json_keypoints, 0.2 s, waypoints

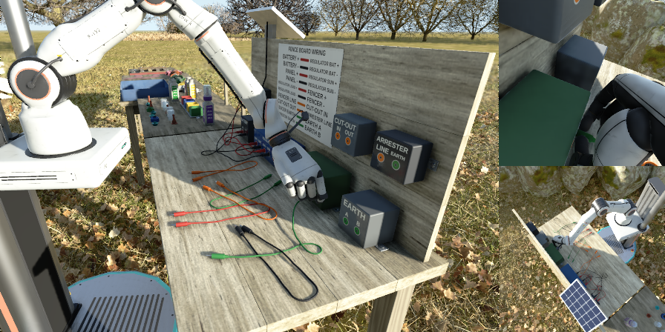R 768 -35 29, 31 13 -94, 30 -95 -4, 0, tips 23 52 154, 25 83 157, 9 64 89, -14 62 79, -31 60 72. Base. Camera 520 -806 495, 6 91 -42, 100 -7 0
{"arm": {"points": [731.3, -51.1, 142.1, 765.3, -25.8, 29.4, 771.2, -44.9, 28.7], "thumb": [23.2, 52.2, 154.4], "index": [25.4, 83.0, 157.2], "middle": [9.1, 63.8, 89.2], "ring": [-14.3, 61.7, 79.5], "little": [-31.4, 59.6, 71.9]}, "base": [0.0, 0.0, 0.000]}

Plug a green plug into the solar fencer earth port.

{"arm": {"points": [731.0, -51.1, 141.7, 763.4, -21.1, 29.1, 772.3, -49.6, 28.0], "thumb": [24.3, 45.2, 154.4], "index": [24.4, 90.9, 156.2], "middle": [9.1, 62.8, 97.2], "ring": [-14.3, 59.7, 83.5], "little": [-31.4, 57.6, 75.9]}, "base": [-0.1, 0.2, 0.000]}
